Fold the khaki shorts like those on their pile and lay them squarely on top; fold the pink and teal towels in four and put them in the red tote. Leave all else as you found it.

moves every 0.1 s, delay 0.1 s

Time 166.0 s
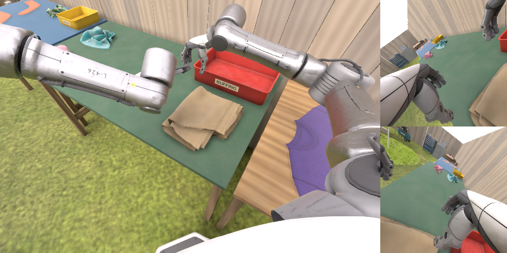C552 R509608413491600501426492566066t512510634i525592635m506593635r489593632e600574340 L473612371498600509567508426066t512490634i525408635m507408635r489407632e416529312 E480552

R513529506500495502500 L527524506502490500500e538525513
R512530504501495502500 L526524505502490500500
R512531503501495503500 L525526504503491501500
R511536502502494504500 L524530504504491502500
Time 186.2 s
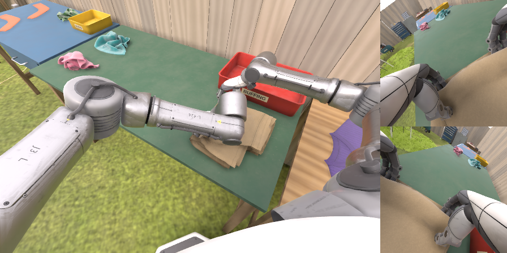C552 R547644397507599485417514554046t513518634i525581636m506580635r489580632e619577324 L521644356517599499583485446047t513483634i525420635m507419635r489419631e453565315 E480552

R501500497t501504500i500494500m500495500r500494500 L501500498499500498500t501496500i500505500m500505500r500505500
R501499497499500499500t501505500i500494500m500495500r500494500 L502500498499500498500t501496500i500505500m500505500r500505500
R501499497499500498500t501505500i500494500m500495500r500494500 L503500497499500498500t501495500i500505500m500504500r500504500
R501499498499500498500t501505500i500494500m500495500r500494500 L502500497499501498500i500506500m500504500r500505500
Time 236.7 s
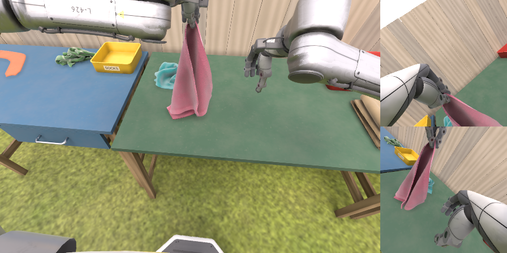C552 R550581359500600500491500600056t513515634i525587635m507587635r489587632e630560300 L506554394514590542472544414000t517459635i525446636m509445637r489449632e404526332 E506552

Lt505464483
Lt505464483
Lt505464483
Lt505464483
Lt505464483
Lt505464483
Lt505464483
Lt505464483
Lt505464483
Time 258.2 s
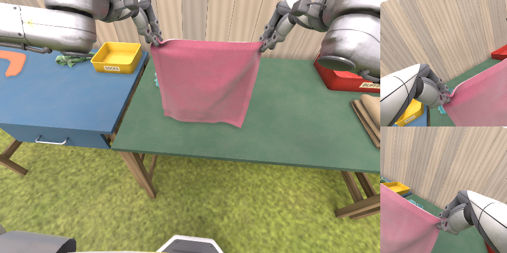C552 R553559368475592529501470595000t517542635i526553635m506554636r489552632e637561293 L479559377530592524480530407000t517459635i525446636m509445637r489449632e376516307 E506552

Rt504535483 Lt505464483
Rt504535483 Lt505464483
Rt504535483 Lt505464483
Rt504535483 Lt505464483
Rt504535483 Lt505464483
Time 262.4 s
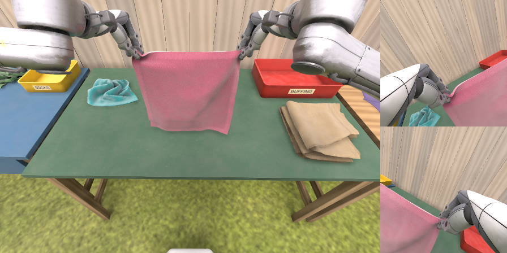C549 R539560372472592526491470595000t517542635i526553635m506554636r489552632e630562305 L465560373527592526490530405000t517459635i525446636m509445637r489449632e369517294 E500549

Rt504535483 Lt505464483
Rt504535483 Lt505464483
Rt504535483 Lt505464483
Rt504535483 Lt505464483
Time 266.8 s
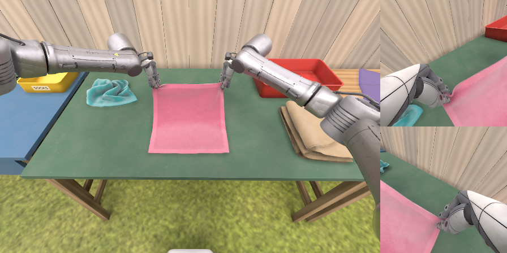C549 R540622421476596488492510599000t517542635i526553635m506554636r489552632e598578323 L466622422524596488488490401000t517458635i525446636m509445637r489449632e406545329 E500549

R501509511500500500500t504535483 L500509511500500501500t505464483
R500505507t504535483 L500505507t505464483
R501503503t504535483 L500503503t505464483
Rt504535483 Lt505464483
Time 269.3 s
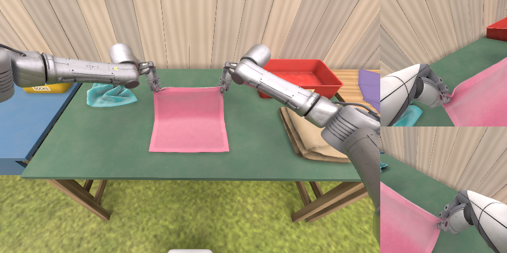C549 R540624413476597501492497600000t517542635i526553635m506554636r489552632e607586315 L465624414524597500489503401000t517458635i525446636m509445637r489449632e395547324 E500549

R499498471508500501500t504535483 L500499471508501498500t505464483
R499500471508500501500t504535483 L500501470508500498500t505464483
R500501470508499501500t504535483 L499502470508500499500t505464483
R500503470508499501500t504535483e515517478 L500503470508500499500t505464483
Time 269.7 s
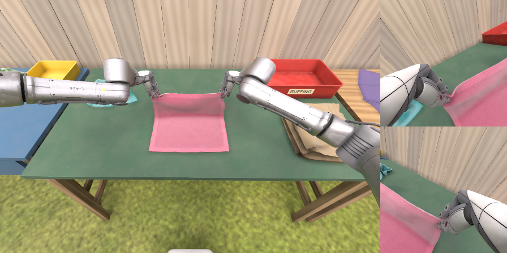C549 R540624402475596513492484598000t517542635i526553635m506554636r489552632e615594305 L465624403526596512489515402000t517458635i525446636m509445637r489449632e384556315 E500549

R500504470508500501500t504535483e513517477 L500504470508500499500t505464483
R500505470508500501500t504535483 L500505470509500499500t505464483
R500506471508500501500t504535483 L499506471509500499500t505464483e486524481
R500507472508500501500t504535483 L500508471508501498500t505464483e488523482
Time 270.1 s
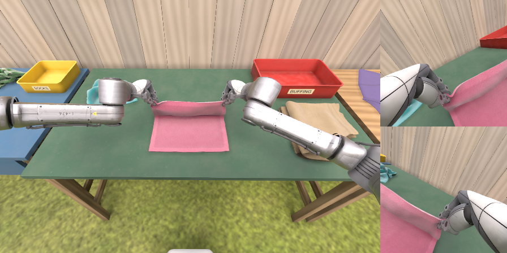C549 R540625391474594523492474596000t517542635i526553635m506554636r489552632e620601294 L465625392527594523489526404000t517458635i525446636m509445637r489449632e376565307 E500549

R500508472509500501500t504535483 L500508473508501499500t505464483
R500509473509499501500t504535483 L500510473509500499500t505464483
R499511474509499501500t504535483 L500511474509500499500t505464483
R499514474509500501500t504535483 L500514474509500499500t505464483
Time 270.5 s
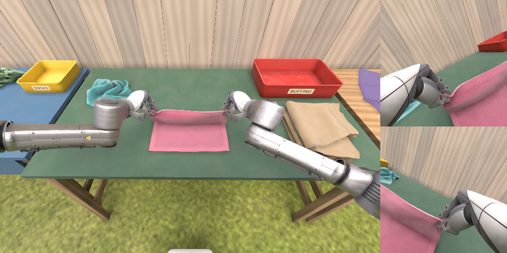C549 R539629380473589537492460591000t517542635i526553635m506554636r489552632e622611281 L465629381529589536490540409000t517458635i525446636m509445637r489449632e371576299 E500549

R499516474509500501500t504535483 L500516474509500499500t505464483e496529479
R500518475509500501500t504535483 L499518475509500499500t505464483e497528478
R500518476509500501500t504535483 L499519477509500499500t505464483e499529478
R500519477509500501500t504535483 L500520478509500499500t505464483e500529477
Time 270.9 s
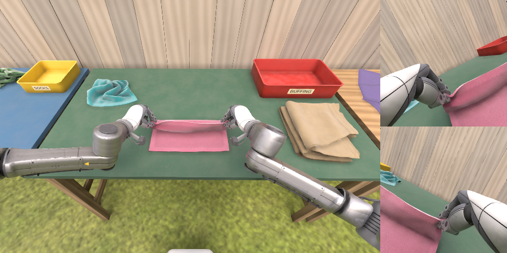C549 R539635370472583548493448585000t517542635i526553635m506554636r489552632e619622265 L465635371530583547491552415000t517458635i525446636m509445637r489449632e369588289 E500549

R500520479508500501500t504535483 L500521479508500499500t505464483e501527478
R500522480508500501500t504535483 L500521480508500499500t505464483e502525479
R501522482507500501500t504535483 L500521482507500499500t505464483
R500520484506500501500t504535483e481517465 L501519484506501499500t505464483
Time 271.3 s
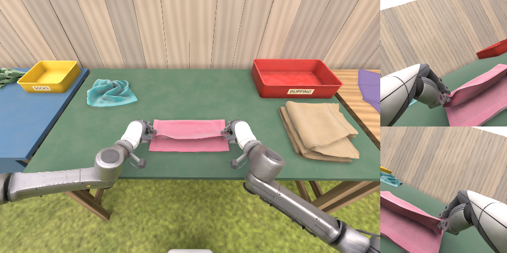C549 R539643363471577556493440580000t517542635i526553635m506554636r489552632e612632248 L464643364531577556491561421000t517458635i525446636m509445637r489449632e370598280 E500549

R500517488505500501500t504535483 L501516487505501500500t505464483
R500512491504500501500t504535483 L500512491504500500500t505464483
R500508494503500500500t504535483 L500508494t505464483
Rt504535483 L500503497t505464483
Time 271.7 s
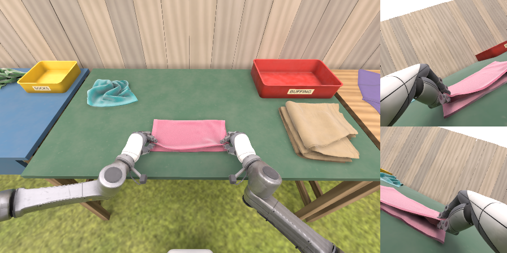C549 R539649359470573561494435575000t517542635i526553635m506554636r489552632e605637238 L465649360532573561492566425000t517458635i525446636m509445637r489449632e371603276 E500549

Rt504535483 Lt505464483
Rt504535483 Lt505464483
Rt504535483 Lt505464483
Rt504535483 Lt505464483
R501499499t504535483 Lt505464483
R502500497t504535483 L500499498t505464483
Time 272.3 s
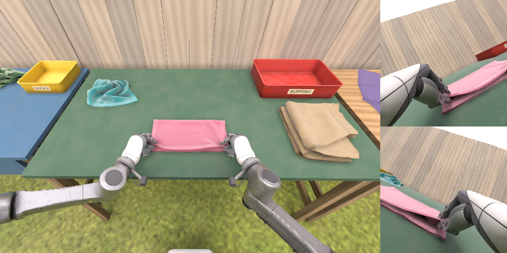C549 R539650358471573562494434575000t517542635i526553635m506554636r489552632e605637237 L465650359532573561492566425000t517458635i525446636m509445637r489449632e371603276 E500549

R502500495500499501500t504535483 L499500498501500500500t505464483
R502500494t504535483 L498500497t505464483
R502500494t504535483 L498500497t505464483
Rt504535483 Lt505464483
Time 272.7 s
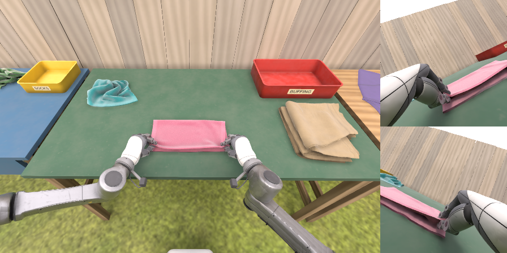C549 R540650357470573561494434575000t517542635i526553635m506554636r489552632e605637235 L464650359532573561492566426000t517458635i525446636m509445637r489449632e371603275 E500549

Rt504535483 Lt505464483
Rt504535483 Lt505464483
Rt504535483 Lt505464483
Rt504534483 L500498498t505465483r500499500
R502496496t502523489i496491496m501497496r500507501 L500495496500501500500t503475489i497511495m498505495r500493501
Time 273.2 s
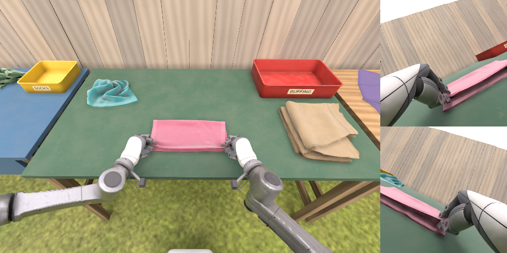C549 R540650356470573561494434575000t517542635i526553635m506554636r489552632e605637235 L464650358532573561492566426000t517458635i525446636m509445637r489449632e371603275 E500549

R503492493t499498498i499511501m501515501r500517501 L499492493t499501497i500490501m498488499r500483501
R503492490t496479500i500526501m501530502r500527500 L498492490499500500500t496521499i500475500m499479499r500472501
R503494488499501500500t496474500i500526500m500525501r500527500 L497494488t496526500i500476500m498478500r500478500
R503495487t496477500i499518498m500513498r500515499 L497495487i499483499m498486499r500489499e494494496
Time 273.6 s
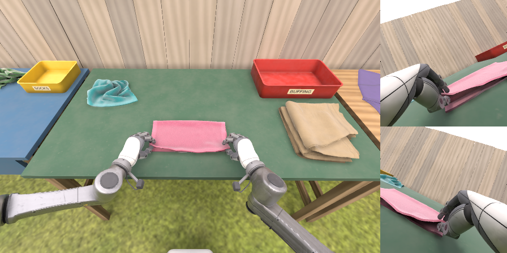C549 R541648353470573561494434575033t515527635i526575637m507578637r489577632e608635233 L463648355532573560491565425031t515473634i525426636m508427636r488424633e368601273 E500549

R504495487499500500500t499491500i499509499m500505498r500506499 L497495487499500500500t499509500i500491499m499490499r500493498
R503495490i499503499r500501499 L497495489t500501500r500495499
R503494492498500500500m500502500 L498495491498500500500
R503492494496500499500 L499493494496500501500
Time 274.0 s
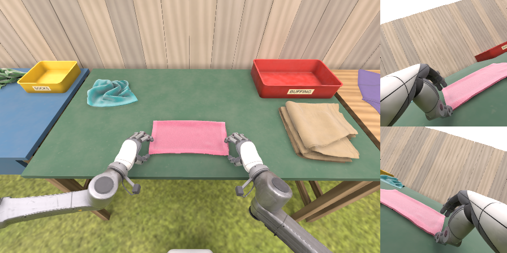C549 R542646349470574560494436577049t513518634i525583635m507583635r489583631e611633230 L461646351532574559491564424048t513482634i525417635m507417635r488417631e366599271 E500549

R502491496495500499500e521487516 L499491495495500501500
R502490497495500499500e520487517 L499489495495500501500
R502489497495500500500e518488516 L499488495495500500500
R502487497495500500500 L499487496496500500500
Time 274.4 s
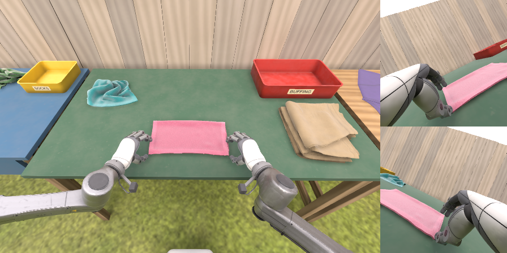C549 R543642347470579553494443582048t513518634i525583635m507583635r489583631e619628236 L461641348531579552491557419048t513481634i525417635m507417635r488416631e364595272 E500549

R501487497495500499500 L499487497496500501500
R501486497495500499500 L500486497495500501500
R501485498495500499500 L500485497495500501500
R501484498495500500500 L500484498495500501500
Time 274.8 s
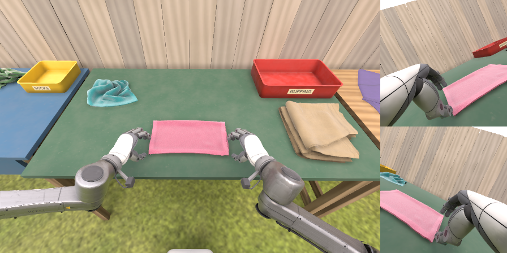C549 R543636346471583548493449586048t513518634i525583635m507583635r489583631e625623243 L460636347530583547490551415048t513481634i525417635m507417635r488416631e362590274 E500549

R501484499495499500500 L500484498495500500500
R500489499 L500488499497500500500e497487507
R500495499499500499500 L500495499
R500498499
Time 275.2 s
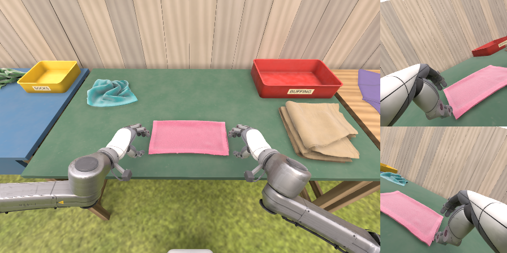C549 R543633346472585544493452588048t513518634i525583635m507583635r489583631e628620248 L460632347530585543490548413048t513481634i525417635m507417635r488416631e361585276 E500549

hold
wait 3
R501499500
hold
hold
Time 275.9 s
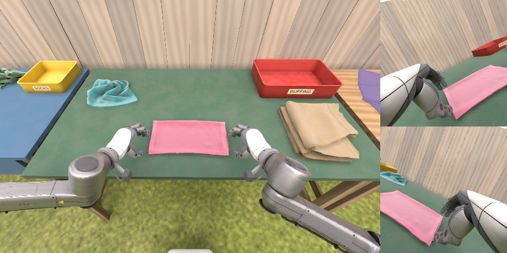C549 R544632346472585544493452587048t513518634i525583635m507583635r489583631e628620248 L460632347530585543490548413048t513481634i525417635m507417635r488416631e361585276 E500549

hold
R501498499 L502497500499502501500t500502499i500498500m500498500r500497500
R502496500499500500500 L504494502499505502500t499506499i500494500m500494500r500494500
R504494501498501499500 L507490504498508503500t499509499i500491500m500491500r500491500
R505492501498501498500e507490512 L509489506497510504500t498511500i500490500m500489500r500490500
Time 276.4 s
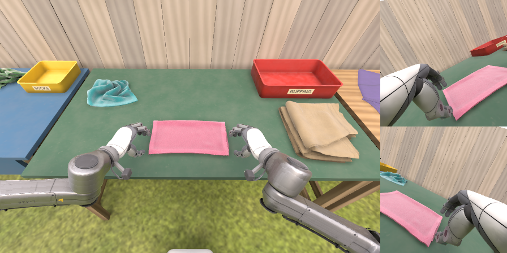C549 R544631346472586543493453588048t513518634i525583635m507583635r489583631e629619250 L462631348530586541485547413056t513485634i525413635m507413635r488412631e361582279 E500549

R506491501498501498500 L511488508496512505500t498511500i500489500m500489500r500489500
R507490501497501498500 L512487509495513506500t498511500i500489500m500489500r500489500
R507489502497501498500 L513487509495514506500t499509500i500491500m500491500r500491500
R507489502497500498500 L514488508496514505500
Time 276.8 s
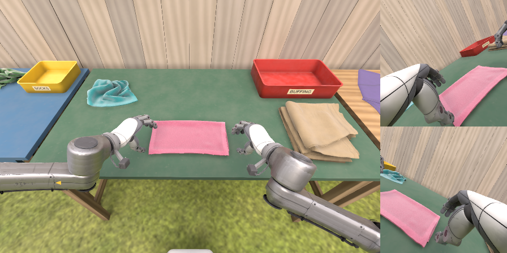C549 R547628347475588540493457590048t513518634i525583635m507583635r489583631e632614254 L466627351530591530466539415083t511498634i525399635m507399635r488399632e362571287 E500549

R507489502497500498500 L514491508496514505500
R508489502497501497500 L514492509495514506500
R507489502497501497500 L514493510495514506500
R507489503497501498500 L515494509495514506500
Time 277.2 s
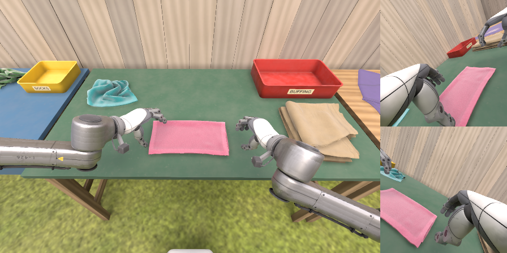C549 R550624348479591537492461592048t513518634i525583635m507583635r489583631e635609259 L472624355527595518446530421091t510502634i525396635m507396635r488395631e366559297 E500549

R508490503497501498500e503493508 L515495508496514506500e519465529
R508490503497501498500e507485513 L515496509496514506500
R508490503497500498500 L516498509497514505500
R508490503497500497500 L517499510499515505500
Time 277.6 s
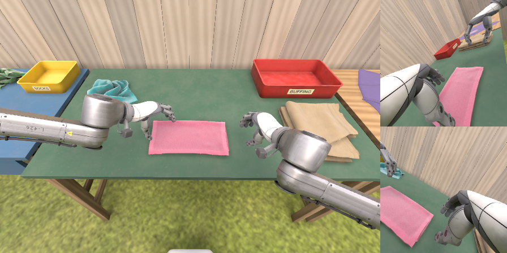C549 R554619349482593532492466594048t513518634i525583635m507583635r489583631e638603263 L479622358521598506427519435091t510502634i525396635m507396635r488395631e374545308 E500549

R508490504497500497500 L518501510500515505500
R508490504498500498500 L520503511501515505500
R508491504498500498500 L521505511501515504500
R508491505497499498500 L522506511500515504500
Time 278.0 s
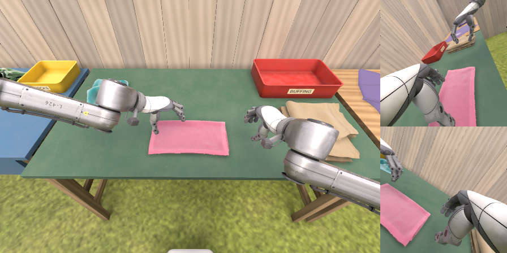C549 R557616351485594529491469595048t513518634i525583635m507583635r489583631e641596267 L486624363516599503414515451091t510502634i525396635m507396635r488395631e388535319 E500549

R509491505497499498500 L522507511500515505500
R509491505498499498500 L521509511501515505500
R508492505497500497500 L519511509501515505500
R507490505497500497500 L517512508501515505500
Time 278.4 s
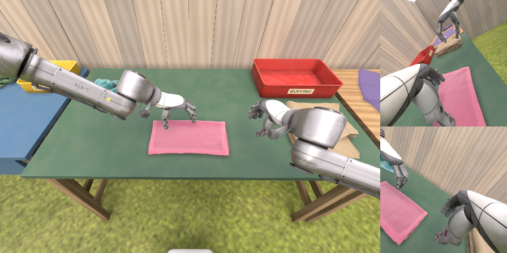C549 R560613353487596525489474596048t513518634i525583635m507583635r489583631e643590269 L495628367509600500405509472091t510502634i525396635m507396635r488395631e408526328 E500549

R508489505498499498500 L514513507501515504500
R508488505498499498500 L512514505501515504500
R508488504497499497500 L508516503500513504500
R507487504497499497500 L504518501500511504500
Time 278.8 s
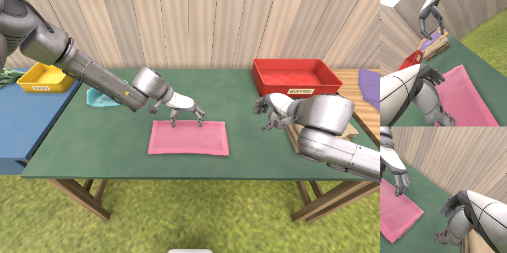C549 R565609356491598520487479597048t513518634i525583635m507583635r489583631e645582272 L501635370502600500400502496091t510502634i525396635m507396635r488395631e426524333 E500549

R506486504497498496500 L501523500501507502500
R505485503497498496500 L499527499
R503487502498498496500 L498525498500500500500
R502490501498498498500 L498518499
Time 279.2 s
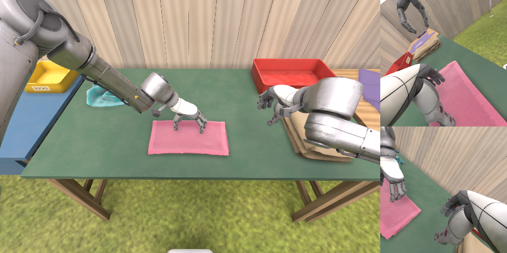C549 R567604357495599516484484597048t513518634i525583635m507583635r489583631e646575275 L501644371500600500400500502091t510502634i525396635m507396635r488395631e429532335 E500549

R501494500499499499500 L500509499
L500502498
R499499498
hold
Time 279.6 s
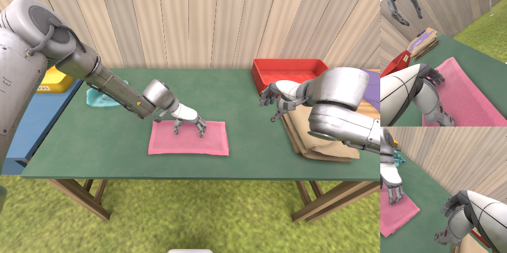C549 R568602357497599515482485597048t513518634i525583635m507583635r489583631e646573275 L501648371500600500400500502091t510502634i525396635m507396635r488395631e429535336 E500549

hold
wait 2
R498499499 L498499499
hold
hold
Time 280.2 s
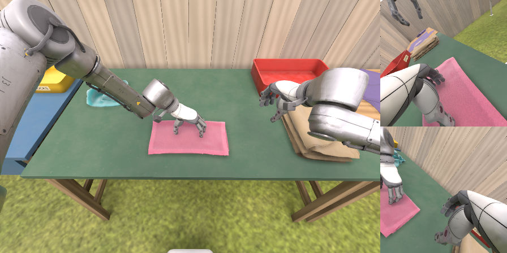C549 R568602357496599515482485597048t513518634i525583635m507583635r489583631e646573275 L501648371500600500400500502091t510502634i525396635m507396635r488395631e429535336 E500549

hold
L499500499
L499502499
L499503499
L499503499
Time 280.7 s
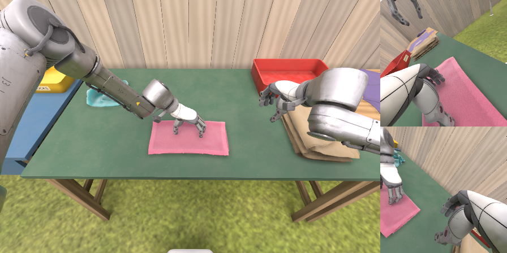C549 R568602357497599515482485597048t513518634i525583635m507583635r489583631e646573275 L501649371500600500400500502091t510502634i525396635m507396635r488395631e429535336 E500549

L499502499
L500502499
L500502499
L499503499
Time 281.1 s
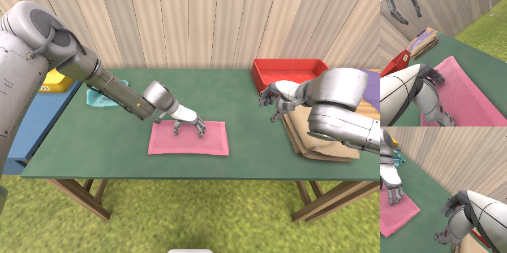C549 R568602357497599515482485597048t513518634i525583635m507583635r489583631e646573275 L501650371500600500400500502091t510502634i525396635m507396635r488395631e430537336 E500549

L498503499
L499503499
L499502499
L499502499
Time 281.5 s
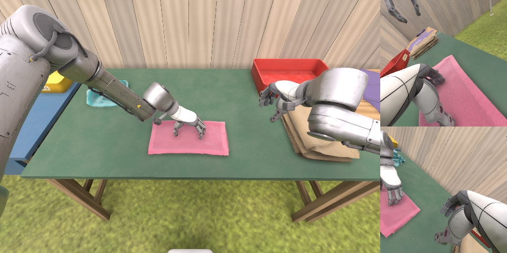C549 R568602357497599515482485597048t513518634i525583635m507583635r489583631e646573275 L501652371500600500400500502091t510502634i525396635m507396635r488395631e430538336 E500549

L499502499
L499503499
L499503499
hold
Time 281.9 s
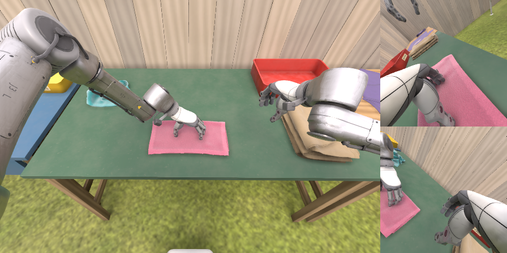C549 R568602358497599515482485597048t513518634i525583635m507583635r489583631e646573275 L501653371500600500400500502091t510502634i525396635m507396635r488395631e429539336 E500549

L499502499
hold
Li499499500
hold
Lm499499501
Lt501496500i500504500m500504500r500503500
L499502499t501494500i500505500m500506500r500504500
Li500505500m500505500r500505500
Lt501493500i500506500m500506500r500505500
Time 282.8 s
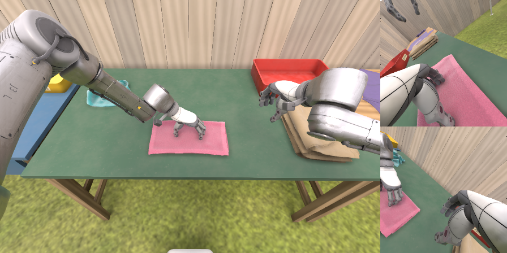C549 R568602358497599515482485597048t513518634i525583635m507583635r489583631e646573276 L501653371501600500400501502084t510499633i525399635m507398635r488399631e429540336 E500549

Lt501493500i500506500m500506500r500505500
L498503498i500506500r500505500
Lt501493501i500507501m500505501r500505500
Lt501493501m500505501r500505500
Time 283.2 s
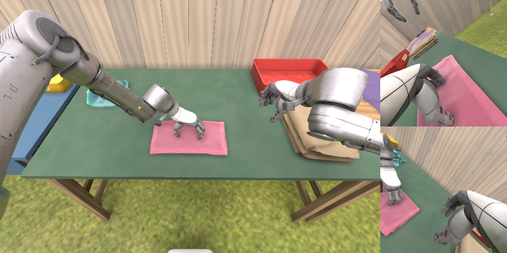C549 R568602358497599515482485597048t513518634i525583635m507583635r489583631e646573276 L501653371501600500400501502076t511495633i525402635m507402634r488404631e429540336 E500549

Li500506501m500505501r500505500
Li500504500m500505500r500505500
L498503499m500505500r500505500
L498502499i500503500m500505500r500505500
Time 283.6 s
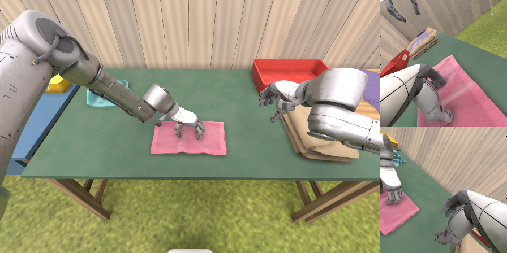C549 R568602358497599515482485597048t513518634i525583635m507583635r489583631e646573276 L501653371501600500400501502069t512491634i525406636m507406635r488411631e429540336 E500549

Lt501496500i500504500m500505500r500505500
Li500504500m500505500r500505500
L498503498t501496500i500504500m500505500r500505500
Lt501496500i500505500m500505500r500505500
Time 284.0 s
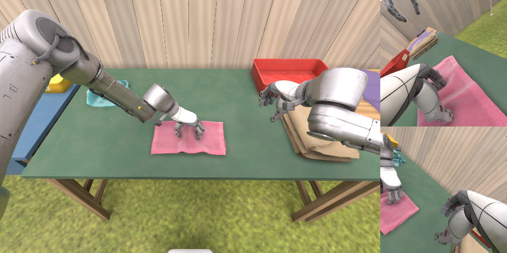C549 R568602358497599515482485597048t513518634i525583635m507583635r489583631e646573276 L501653371500600500400500502064t512490634i525409636m507410635r489417631e429539336 E500549

Lt501495500m500505500r500505500
Li500505500m500505500r500505500
Lt501495500i500505500m500505500r500505500
Lt501495500i500505500m500505500r500505500
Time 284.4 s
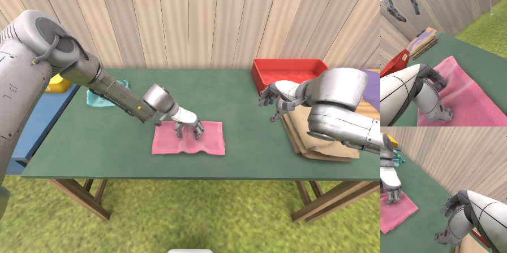C549 R568602358497599515482485597048t513518634i525583635m507583635r489583631e646573276 L501653371501600500400501502057t512487634i525413636m507414635r489423632e429539336 E500549

Lt501495500i500505500m500505500r500505500
Lt501495500i500505500m500505500r500506500
Lt501495500i500505500m500505500r500506500
Lt501495500i500505500m500504500r500506500
